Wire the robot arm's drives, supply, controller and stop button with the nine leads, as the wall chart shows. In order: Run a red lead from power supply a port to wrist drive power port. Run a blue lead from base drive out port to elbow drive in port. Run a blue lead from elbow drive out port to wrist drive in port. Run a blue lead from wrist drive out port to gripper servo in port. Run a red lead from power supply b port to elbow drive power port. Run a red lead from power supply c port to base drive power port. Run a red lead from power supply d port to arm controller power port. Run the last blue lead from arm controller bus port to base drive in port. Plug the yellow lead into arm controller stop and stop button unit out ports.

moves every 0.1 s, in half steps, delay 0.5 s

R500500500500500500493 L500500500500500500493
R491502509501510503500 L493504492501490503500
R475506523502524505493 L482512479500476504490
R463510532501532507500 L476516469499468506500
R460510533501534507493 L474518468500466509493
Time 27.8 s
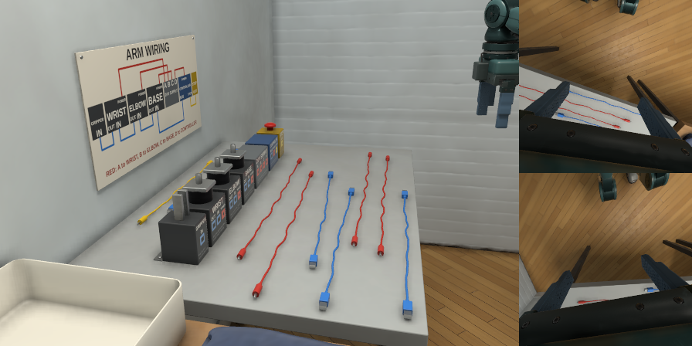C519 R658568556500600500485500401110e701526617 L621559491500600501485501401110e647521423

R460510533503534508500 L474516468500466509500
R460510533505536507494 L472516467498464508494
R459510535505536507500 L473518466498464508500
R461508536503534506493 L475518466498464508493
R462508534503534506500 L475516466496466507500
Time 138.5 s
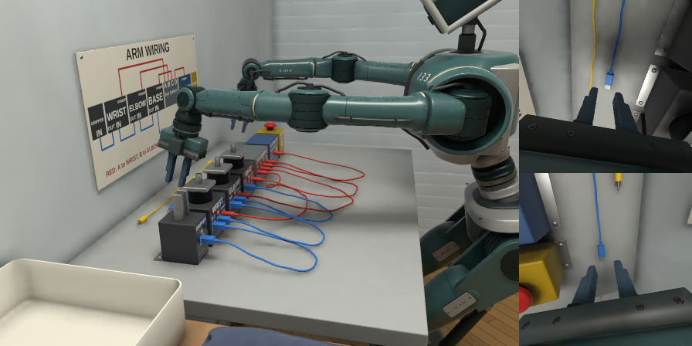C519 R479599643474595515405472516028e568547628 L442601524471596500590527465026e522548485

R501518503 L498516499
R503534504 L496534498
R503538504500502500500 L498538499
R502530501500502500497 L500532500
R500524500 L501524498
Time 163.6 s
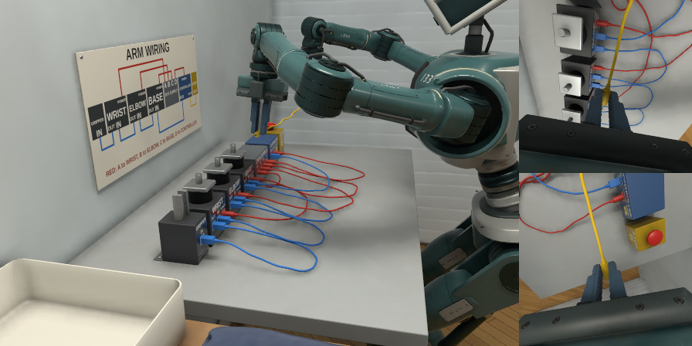C519 R540568621494599512409490539012e606531645 L497568520487599496591510461011e524532449

B498484488
B499490493
hold
hold
R496502498500498500500 L501502503500502500500
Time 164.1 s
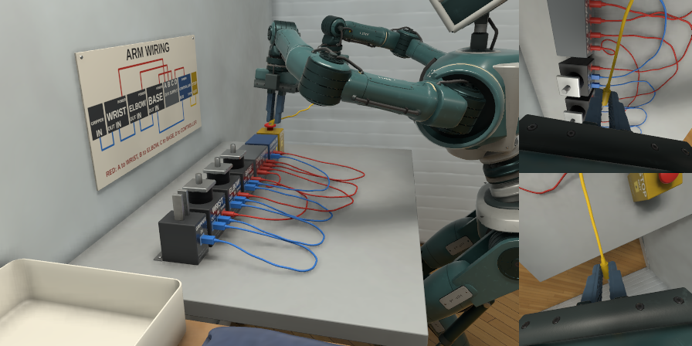C519 R558568642495599513412489547012e627531661 L507567545487599497588511453011e528532474

R487510502500486500500 L509510518500512500500
R476520508499472497500 L518520539498522499500
R467526507499464497500 L521526550499526497500
R465526507498462499500 L521528550499528497500
R465526507500462500500 L521526550499528497500
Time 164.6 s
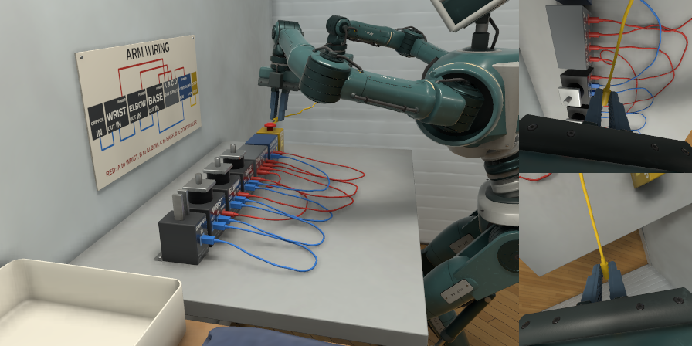C519 R562568646495599513413489548012e633531666 L509568550487599497587510452011e529532480

R467526507501464498500 L521526550499528497500
R469526507499464497500 L521526550498528499500
R473526504499464497500 L520528549498530499500
R476524503500462500500 L517528550498530499500
R478524502500462500500 L514528550499528497500
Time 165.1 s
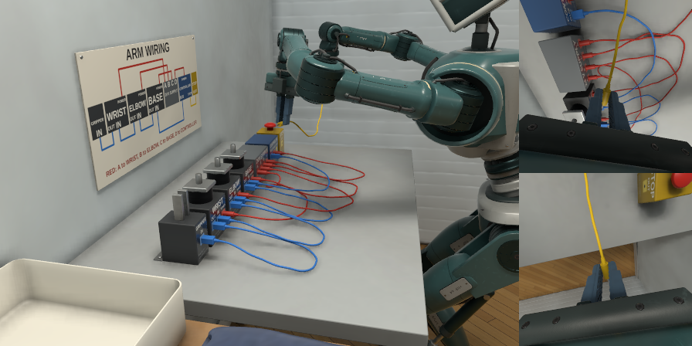C519 R555573648493599510403491523012e629534665 L514573561488599499575509435011e527533487

R481524501501462498500 L514528550501528498500
R484524501501464498500 L512528551500528500500
R488524498501464498500 L510528550498528499500
R490524497501464498500 L509528552498528499500
R495524497501462498500 L507528551498528499500
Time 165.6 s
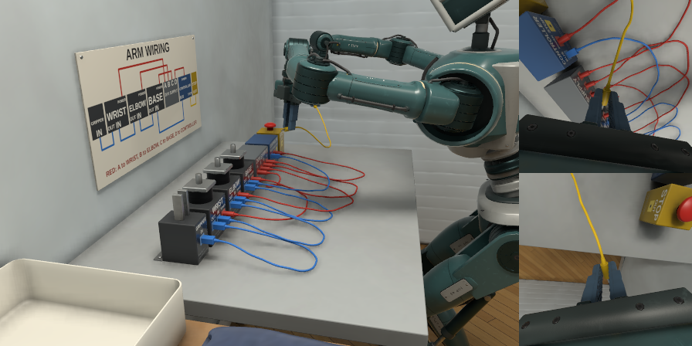C519 R547580649492599508401493488012e624538663 L519580574489599500555506417011e526536499

R497524496501462498500 L505530550498528499500
R498522495501464498500 L503530551498530499500
R499520493501464498500 L502532553499530502500
R500520496501462498500 L504532554499530502500
R499520497501464498500 L504532554498532499500
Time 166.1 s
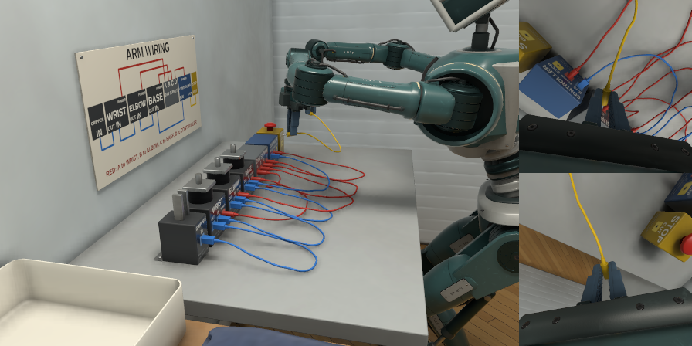C519 R544587649492599506410495456012e621541662 L522588588490600501532504405011e527540511

R499518497501466498500 L502530544498530499500
R499516497503466499500 L499528529499526502500
R499512497503464499500e500500500 L496526516499524502500
R499508497503462499500e498496499 L494528511498524499500
R498504499501464498500 L493528505498526499500
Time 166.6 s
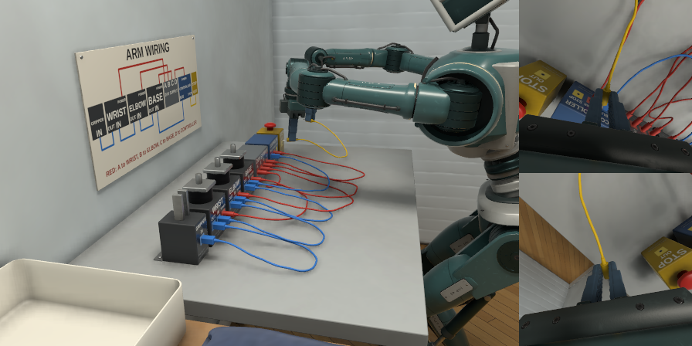C519 R543593648492600504431497428012e621544663 L523596602491600502504502400011e531544525

R498502499500466500500 L493528501499526502500
R498502499500478500500 L496516500499516502500
R500500500
L500500500
hold
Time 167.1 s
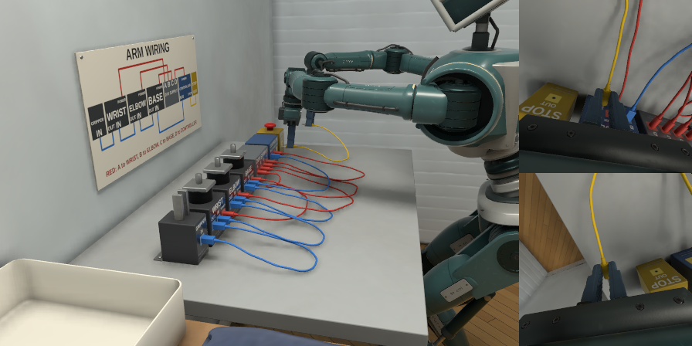C519 R543596647492600503459500409012e620545663 L522604608492600502480500402011e534548532

R500500500
hold
hold
R502500501
hold
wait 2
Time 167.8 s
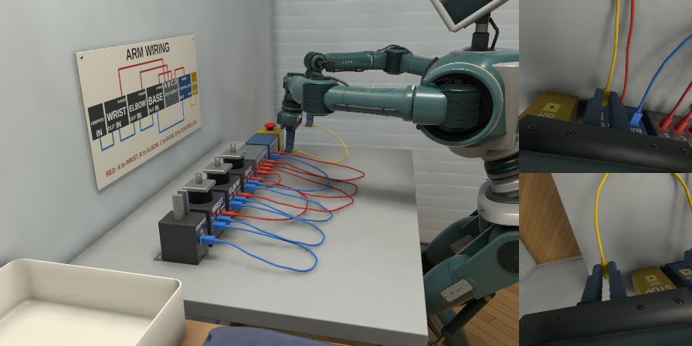C519 R543596647492600502471500404012e620545663 L522607608491600502471500404011e534550532

L494498508502502501500
L488498514
L486500513
L487500507
R500500500 L487500504
L484500505
L483500507
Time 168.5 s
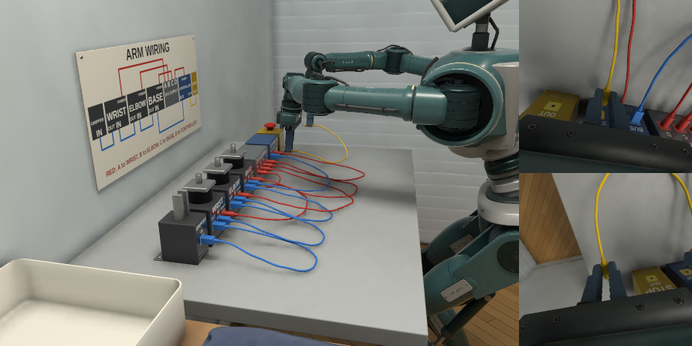C519 R543596647492600502471500404012e620546663 L520607610491600503470500405011e535550534

L480498508502500501500
L478498507
L476498508
L477498509
hold
